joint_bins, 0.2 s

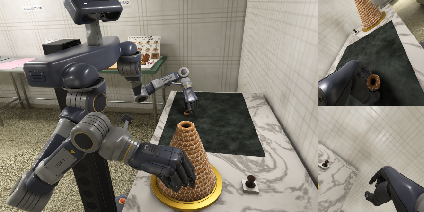R joints 104 57 -56 119 73 -70 -2, 416 -422 243, 43 0 -90, 90 0 43, 12, tips 15 28 124, 15 67 126, 7 43 74, -10 40 66, -22 39 59. L joints 92 42 -65 92 77 -100 -74, 361 376 17, 0 -1 -100, -44 90 -1, 36, tips 15 -11 124, 15 -79 126, 7 -43 74, -10 -41 66, -22 -40 59. Torso joints 585. Base. Camera 456 -782 617, -21 88 -43, 98 21 -5

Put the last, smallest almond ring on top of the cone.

128 128 128 128 128 128 128 32 128 128 128 128 128 128 128 128 128 128 128 128 128 128 128 128 128 128 128 128 128 128 79 128 126 128 128 130 128 128 128 128 128 128 128 128 128 128 128 128 128 128
